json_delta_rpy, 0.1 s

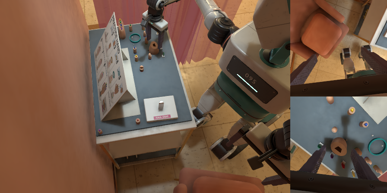R 207 -498 846, 0 0 -100, 13 -99 0, 72. L 395 194 1076, 0 0 -100, 0 -100 0, 128. Base. Camera 709 115 1742, -26 -37 -89, -80 60 -1

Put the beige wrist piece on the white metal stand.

{"right": {"position": {"x": 0.5, "y": -0.4, "z": -3.6}}}
